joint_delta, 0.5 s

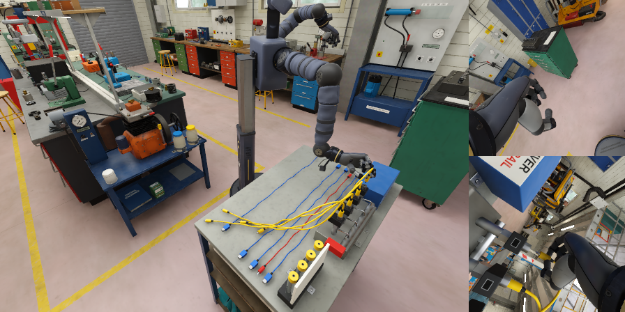R joints -32 98 -59 88 -36 -79 100, 202 -808 215, 4 -99 -10, 100 4 0, 0, tips 17 38 104, 18 59 107, 6 45 63, -10 43 56, -22 42 51. L joints 122 17 -81 112 88 -99 95, 411 -22 546, 0 0 -100, -100 0 0, 13, tips 17 -27 106, 17 -67 107, 6 -43 74, -10 -40 66, -21 -39 60. Torso joints 895. Base. Camera -421 -1331 807, 13 80 -59, 98 -19 -4

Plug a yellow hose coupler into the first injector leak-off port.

R507453513461475479488500t505526483i508470473m500499501r500499500l501500500 L500500500500500500500501t500500500i500500500m500500500r500500500l500500500 B500500500
